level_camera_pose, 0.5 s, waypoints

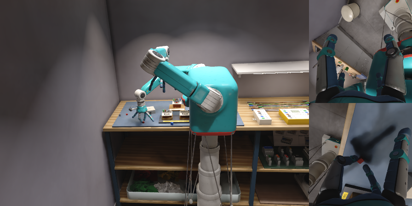R -149 826 1729, 1 100 -1, 51 0 86, 21, tips 0 -17 123, 95 0 110, 0 17 123, -96 0 109. L 16 438 1315, -6 87 -49, 10 50 86, 126, tips 0 73 123, 73 0 123, 0 -73 123, -73 0 123. Base. Camera 864, -3 37 93, 100 7 0
R463706682501600499551500586021t500500500i500500500m500500500r500500500 L504610579494587451510550586126t500500500i500500500m500500500r500500500 B500500500

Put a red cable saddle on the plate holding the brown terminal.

R463709682501600500550500587000t500509500i501500499m500491500 L504610579494587451511550586126 B499500500
